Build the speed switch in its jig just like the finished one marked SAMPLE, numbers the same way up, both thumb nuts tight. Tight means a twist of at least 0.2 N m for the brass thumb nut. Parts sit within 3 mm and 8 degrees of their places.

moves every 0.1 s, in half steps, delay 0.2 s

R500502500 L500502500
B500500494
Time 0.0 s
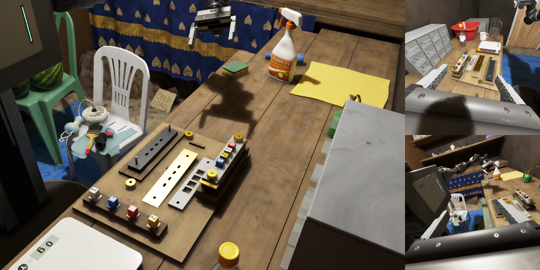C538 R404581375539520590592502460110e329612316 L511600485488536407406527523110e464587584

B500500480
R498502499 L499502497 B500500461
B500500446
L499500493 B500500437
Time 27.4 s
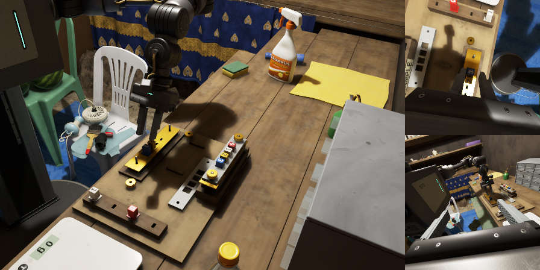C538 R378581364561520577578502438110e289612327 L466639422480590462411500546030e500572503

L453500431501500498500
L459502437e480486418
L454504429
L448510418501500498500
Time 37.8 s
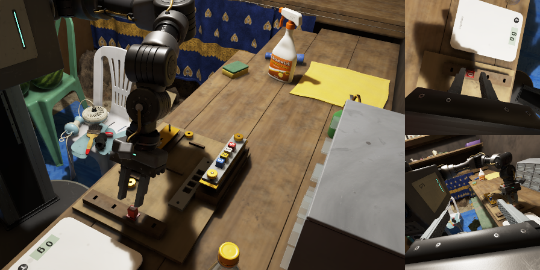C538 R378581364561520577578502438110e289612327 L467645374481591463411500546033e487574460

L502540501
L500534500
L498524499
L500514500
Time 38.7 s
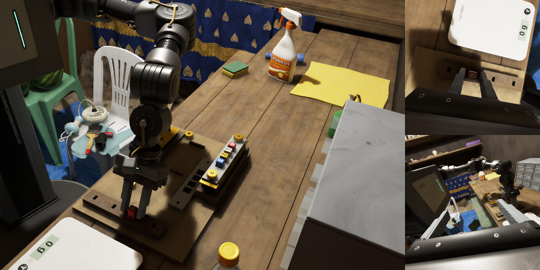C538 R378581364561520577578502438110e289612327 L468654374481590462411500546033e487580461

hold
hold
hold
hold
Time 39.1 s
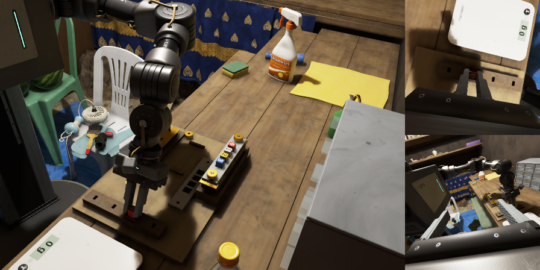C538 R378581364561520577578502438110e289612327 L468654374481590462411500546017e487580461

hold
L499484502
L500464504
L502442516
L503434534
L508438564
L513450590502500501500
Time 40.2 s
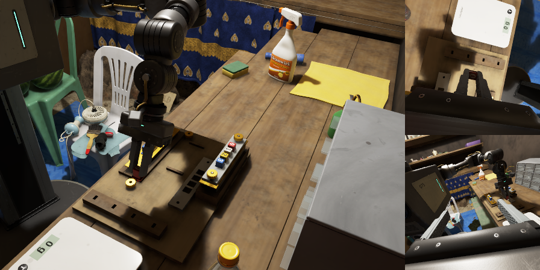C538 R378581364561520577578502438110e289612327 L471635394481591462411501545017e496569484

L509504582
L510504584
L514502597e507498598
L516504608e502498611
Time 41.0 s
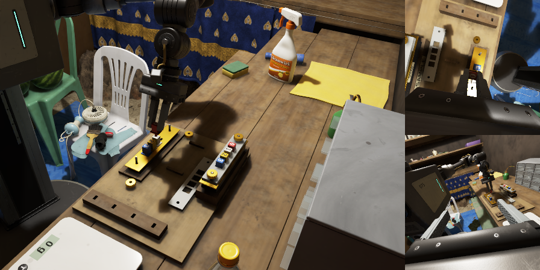C538 R378581364561520577578502438110e289612327 L476635434481591462411501546017e498570524

L501562509
L502542501
L500520500
L499510502
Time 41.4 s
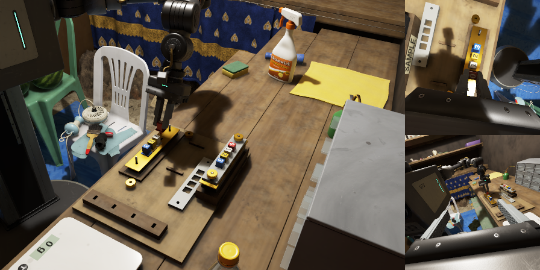C538 R378581363561520577578502438110e289612327 L477645441480591463412500547017e498576527

hold
hold
hold
hold
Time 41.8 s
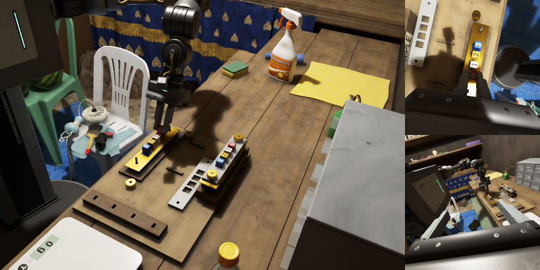C538 R378581364561520577578502438110e289612327 L477647441480591463411500546017e498577527

hold
L500504500
L500508500
L500510500
L500512500
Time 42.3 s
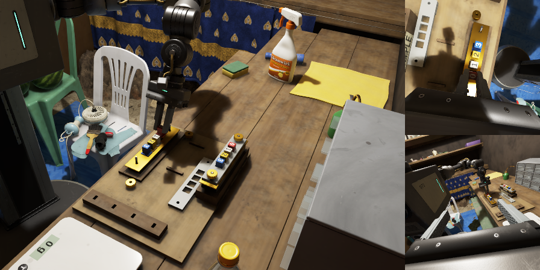C538 R378581364561520577578502438110e289612327 L477647441480591463411500546017e498577527

L500512500
L500512500
L500512500
L500514500
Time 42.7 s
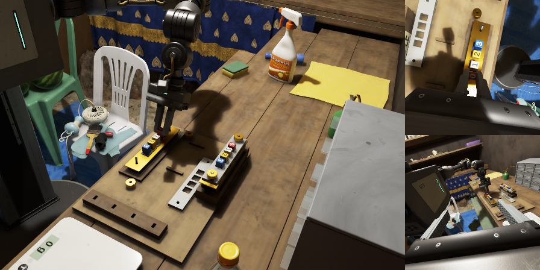C538 R378581364561520577578502438110e289612327 L477649441480591463411500546017e498578527

L500514500
L500512500
L500508500
hold
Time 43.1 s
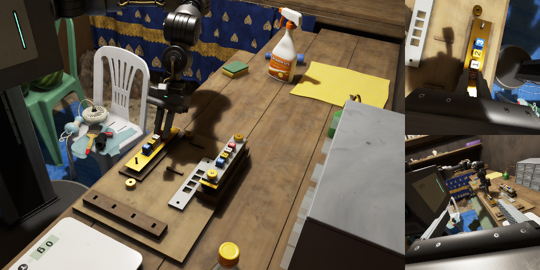C538 R378581364561520577578502438110e289612327 L477651441480591463411500547017e498579527

hold
hold
L500502500
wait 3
L500502500500500500513
hold
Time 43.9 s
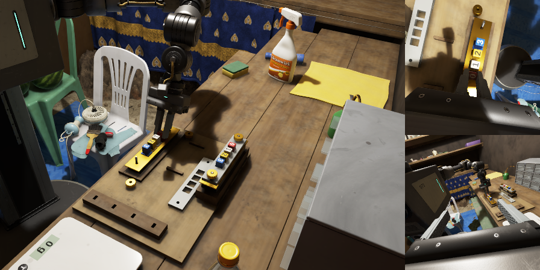C538 R378581364561520577578502438110e289612327 L477651441480591463411500546017e498579527

hold
hold
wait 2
L500486500
L501470498
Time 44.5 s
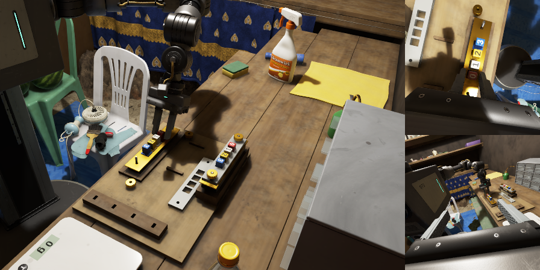C538 R378581364561520577578502438110e289612327 L477651441480591463411500546030e498579527

L507458488498500499500
L515460474499500497500
L530470448499500493500
L544480425499500487470
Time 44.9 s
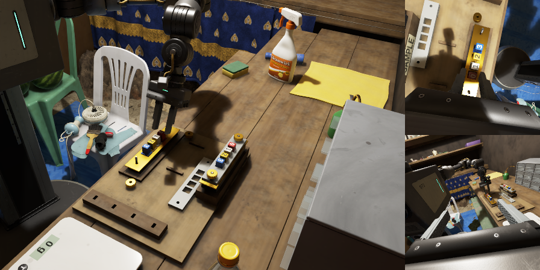C538 R378581364561520577578501438110e289612327 L479644439481591462411501546030e498576526

L547490418498498484500
L543496427498498484500
L539502436498498484500
L538504440498498484500e500488444
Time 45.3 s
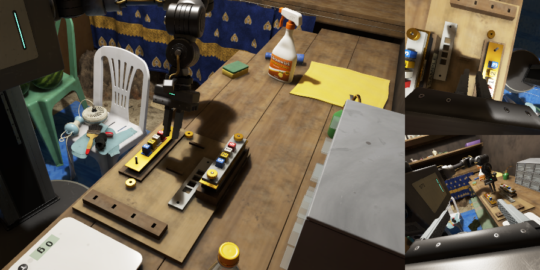C538 R378581363561520577578502438110e289612327 L488641424490592461412510546002e500573511

L542510429496498483500
L548514420497498481500
L541522426497500486500
L532528444499500491500
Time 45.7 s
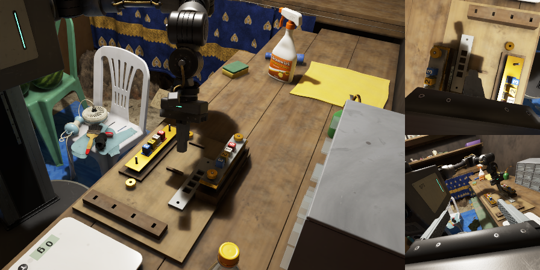C538 R378581364561520577578502438110e289612326 L496642410500592460413520545000e499572498

L519530469500500496500
L509526489
L503516499
hold
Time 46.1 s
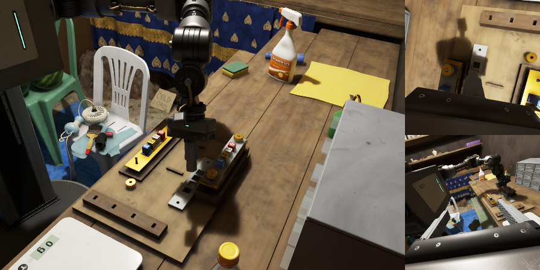C538 R378581363561520577578502438110e289612326 L501647402504591460414523545000e498575490

hold
hold
L499518502
L499532502
L501542503
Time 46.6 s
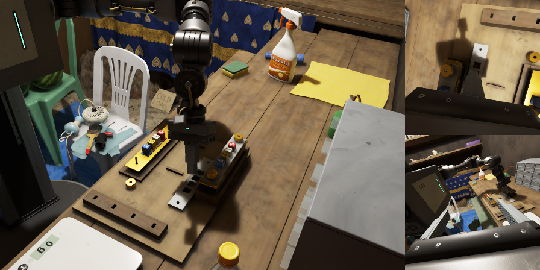C538 R378581364561520577578502438110e289612326 L501648402504591459414524545000e498576490

L502540501499498497500
L499534502
L497526501500500500500
L500516500
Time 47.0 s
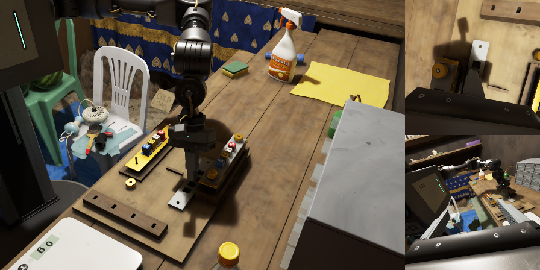C538 R378581364561520577578502438110e289612326 L501656402505591459414525544000e498581490

L500510500
L501504503
L500504506
L499504513
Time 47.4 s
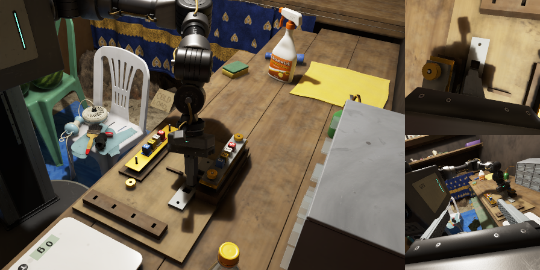C538 R378581364561520577578502438110e289612326 L501658402505591459414524544000e498582490

L499504517
L500504522
L501504524
L501504524
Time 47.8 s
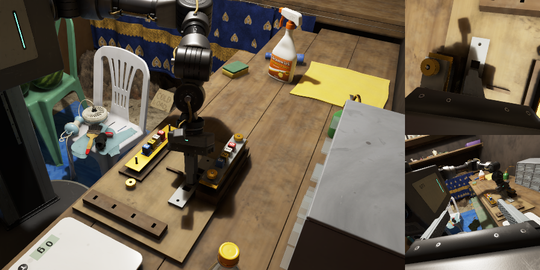C538 R378581364561520577578502438110e289612326 L500658404505591459414525544000e499582493

L501504524
L502504522
L500504522
L500504515
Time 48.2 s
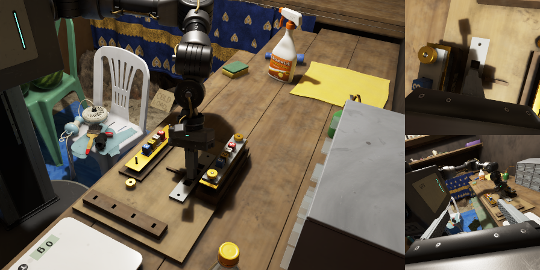C538 R378581364561520577578502438110e289612326 L501658409505591459414525544000e499582498

L500502511
L500494504
L501486503502500501500
L503488503512500503500
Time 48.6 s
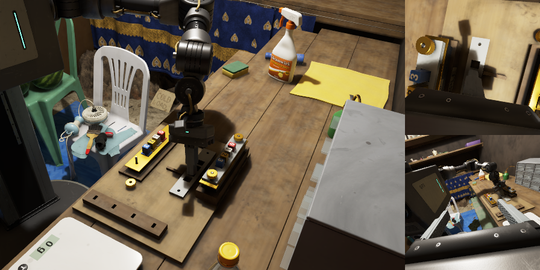C538 R378581364561520577578502438110e289612326 L501658412505591459414524544000e499582500

L501498507524502505500
L502504510532502507500
L504506510536502508500
L504506510536502508500e482462419
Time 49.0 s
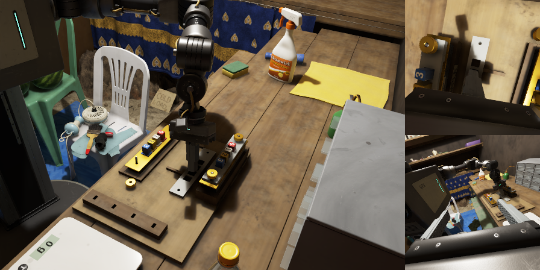C538 R378581364561520577578502438110e289612326 L501656413502595469414517547000e499578492

L502506510531502509540e478458424
L503504508520502504540
L500504504508500501540
L502500501500500500540
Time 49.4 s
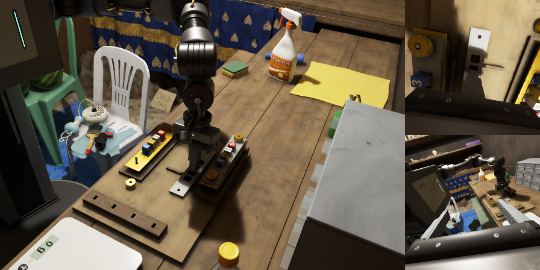C538 R378581364561520577578502438110e289612326 L502657415496600491414501551001e495571478

L502502501500500500529
hold
hold
hold
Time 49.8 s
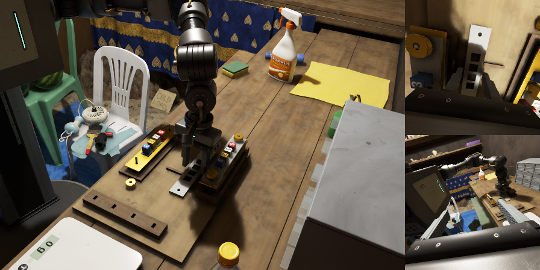C538 R378581364561520577578502438110e289612326 L502657415496600493414500551052e495571478

hold
L499502502
hold
hold
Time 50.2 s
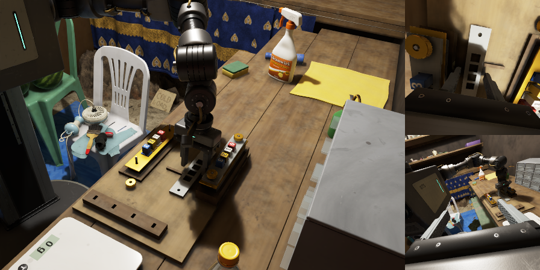C538 R378581364561520577578502438110e289612326 L502657415496600493414500551052e495571478

hold
L499502502500494500500
L497504501499488502500e502494505
L497512501
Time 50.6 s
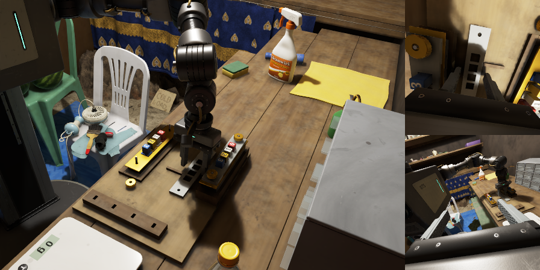C538 R378581364561520577578502438110e289612326 L502657415496600493413500550052e495571478

L497518501500496500500e499494497
hold
L500506500
hold
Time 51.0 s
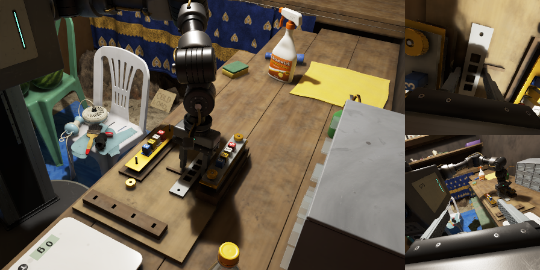C538 R378581364561520577578502438110e289612327 L501660416496600493411500546052e495570478

L500502500500500500460
L500502500500500500460
L500502500500500500460
L500502500500500500460
L497502501500500500490
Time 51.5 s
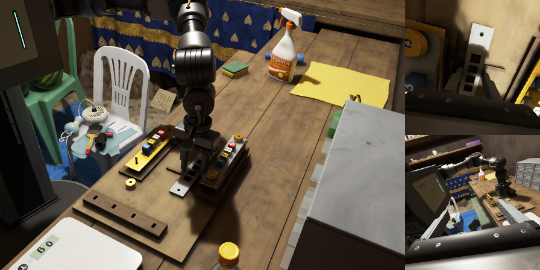C538 R378581364561520577578502438110e289612327 L502660415496600493411500546040e495570478

L497502501500500500490
L497502501500500500490
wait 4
L497480501
L491458505
L474434515
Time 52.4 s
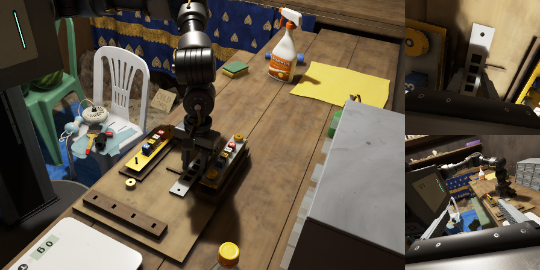C538 R378581364561520577578502438110e289612327 L502659415497600492411500545039e495570478

L455428529e502438538
L440444540e503446545
L433468546e505464545
L431490545501502503500
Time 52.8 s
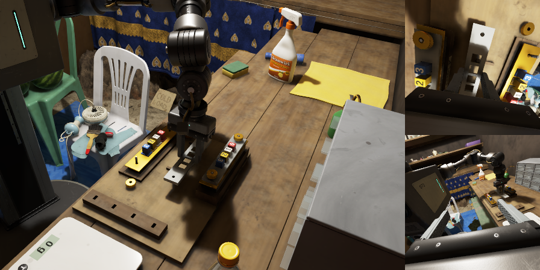C538 R378581364561520577578502438110e289612327 L495646419497600492411501546039e495560485

L435498542
L434504544
L435504542
L452510532
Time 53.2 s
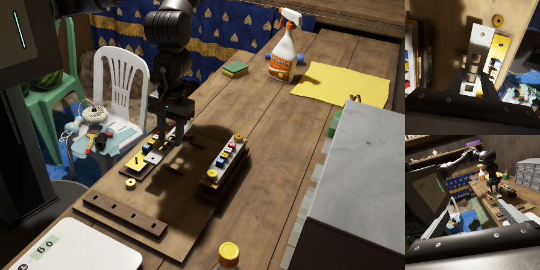C538 R378581364561520577578502438110e289612327 L482644428496600492411500546039e496558492

L471512518
L489512506
hold
L500504500
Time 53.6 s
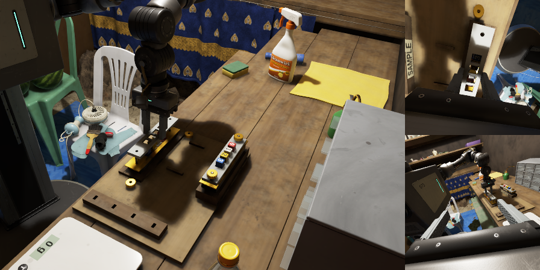C538 R378581364561520577578502438110e289612327 L473645434496600492411500546039e497559493

hold
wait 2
L500504500
L502506501501502498500
L502508501
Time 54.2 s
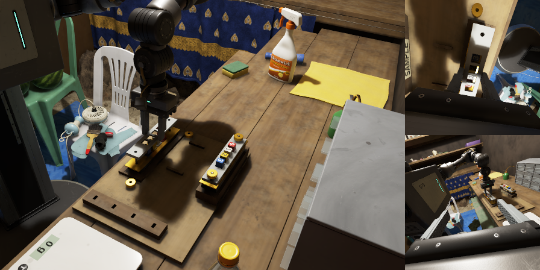C538 R378581364561520577578502438110e289612327 L473646434496600493411500546039e497560493

L500510500
L500512500
L500512500
L500512500
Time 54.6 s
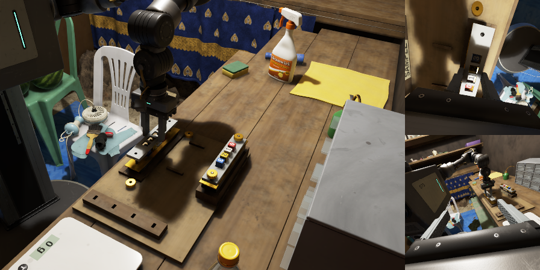C538 R378581364561520577578502438110e289612327 L473647434497600493412500547039e497561493

L500512500
L500512500
L499512502
L499514502
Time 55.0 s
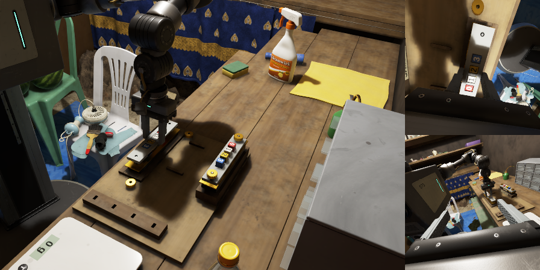C538 R378581364561520577578502438110e289612327 L474649434497600493412500547039e497562492

L499514502
L500512500
L501510498
L500512500
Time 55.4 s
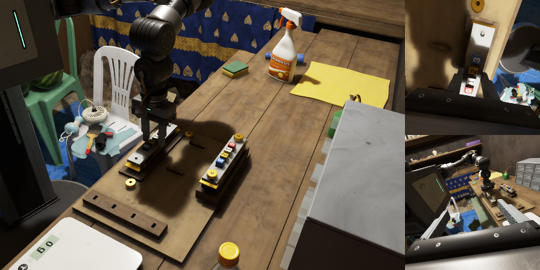C538 R378581364561520577578502438110e289612327 L473652434497600493412500547039e497564492

L500512500
L500510500
hold
hold
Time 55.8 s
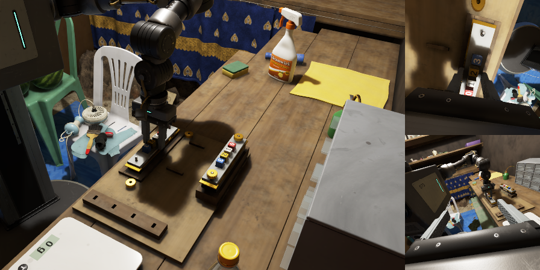C538 R378581364561520577578502438110e289612327 L473653434497600493412500547039e498565492

hold
L500502500
hold
hold
hold
L500502500500500500512
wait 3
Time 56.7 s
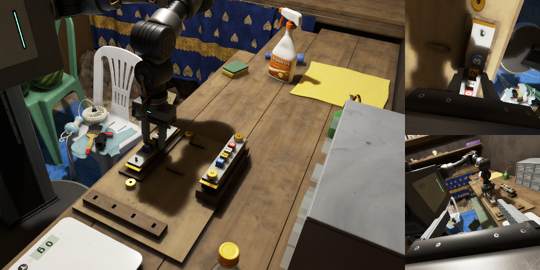C538 R378581364561520577578502438110e289612327 L473653434497600493412500547047e498565492

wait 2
L502486501
L507470505500494500500
L521460517500470500500e496454526
L537464531503442499489e497454538
